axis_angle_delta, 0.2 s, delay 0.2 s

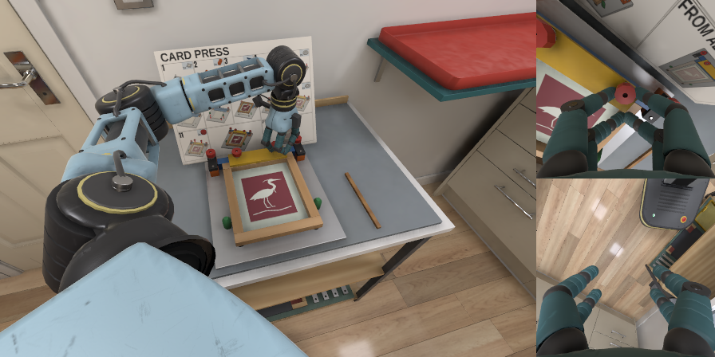R 336 -324 153, 0 0 -100, -13 99 0, 70, tips 19 -43 131, 19 43 131, -19 43 131, -19 -43 131. L 470 389 82, 0 0 -100, 99 12 0, 19, tips 19 17 131, 19 -18 131, -19 -6 127, -19 4 126. Base. Head 46 50. Camera 107 57 534, 44 47 -77, 72 -69 0

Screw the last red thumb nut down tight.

right position: 0.0 0.0 0.0; rotation: 0.96 -0.29 0.00 0.1; gripper: 7.0; thumb: 0.0 0.0 0.0; index: 0.0 0.0 0.0; middle: 0.0 0.0 0.0; ring: 0.0 0.0 0.0
left position: -1.9 0.7 0.0; rotation: 0.00 0.00 -1.00 62.7; gripper: 0.4; thumb: 0.0 -2.4 -1.2; index: 0.0 3.4 -1.9; middle: 0.0 2.1 -1.3; ring: 0.0 -2.0 -1.3
base: 0.0 0.0 0.0
